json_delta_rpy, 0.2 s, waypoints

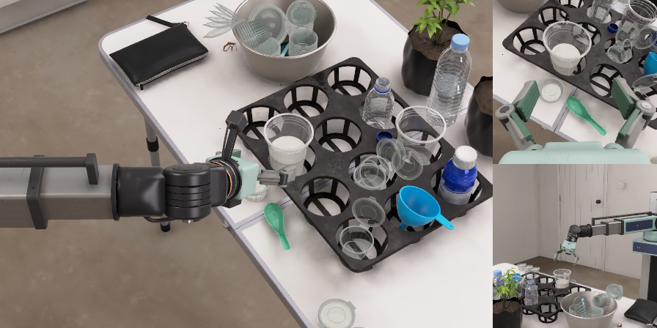R 769 -249 134, 78 30 -55, 46 -87 19, 96. Camera 303 -958 1173, 33 54 -77, 85 -53 -1

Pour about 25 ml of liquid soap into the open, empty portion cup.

{"arm": {"position": {"x": 17.0, "y": 12.3, "z": -10.4}, "rotation": {"roll": 9.4, "pitch": 1.3, "yaw": -6.1}}}
